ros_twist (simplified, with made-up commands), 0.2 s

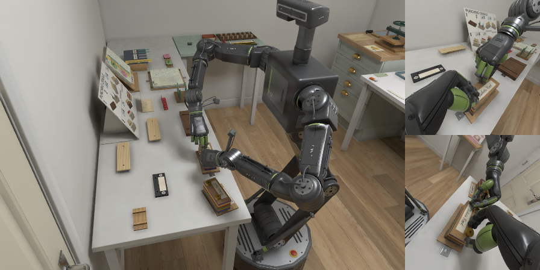R 402 -47 79, 0 0 -100, -1 100 0, 28, tips 15 25 124, 24 68 126, 6 68 125, -10 40 66, -21 39 59. L 379 44 78, -29 -63 -72, -91 42 0, 0, tips 17 -40 124, 23 -50 125, 5 -42 119, -10 -41 60, -21 -40 55. Base. Camera 636 999 927, -18 -78 -60, -98 21 1

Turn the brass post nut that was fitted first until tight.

right_twist: {linear: {x: 0.000, y: 0.000, z: 0.000}, angular: {x: 0.00, y: 0.00, z: 0.00}}
right_gripper: {position: 0.019}
right_thumb: {thumb_x: 0.001, thumb_y: 0.019, thumb_z: 0.000}
right_index: {index_x: 0.000, index_y: -0.031, index_z: 0.000}
right_middle: {middle_x: -0.001, middle_y: -0.023, middle_z: 0.000}
right_ring: {ring_x: 0.000, ring_y: 0.000, ring_z: 0.000}
right_little: {little_x: 0.000, little_y: 0.000, little_z: 0.000}
left_twist: {linear: {x: 0.000, y: 0.000, z: 0.000}, angular: {x: 0.00, y: 0.00, z: 0.00}}
left_gripper: {position: 0.000}
left_thumb: {thumb_x: 0.000, thumb_y: 0.000, thumb_z: 0.000}
left_index: {index_x: 0.000, index_y: 0.000, index_z: 0.000}
left_middle: {middle_x: 0.000, middle_y: 0.000, middle_z: 0.000}
left_ring: {ring_x: 0.000, ring_y: 0.000, ring_z: 0.000}
left_little: {little_x: 0.000, little_y: 0.000, little_z: 0.000}
cmd_vel: {linear: {x: 0.000, y: 0.000}, angular: {z: 0.00}}
